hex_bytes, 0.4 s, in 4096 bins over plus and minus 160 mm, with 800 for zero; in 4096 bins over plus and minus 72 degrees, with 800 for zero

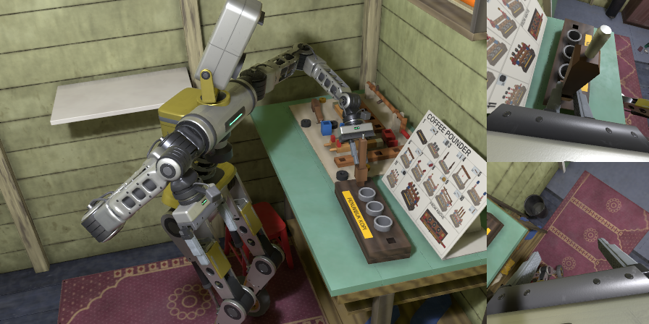R -114 800 857, 37 91 -21, -49 0 -87, 110. L 324 1016 1451, 10 71 -69, -99 0 -14, 21. Base. Camera 1162, -4 57 82, 100 7 0

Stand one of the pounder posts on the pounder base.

8008008008008008000007C07FF836800800800FFF800800800
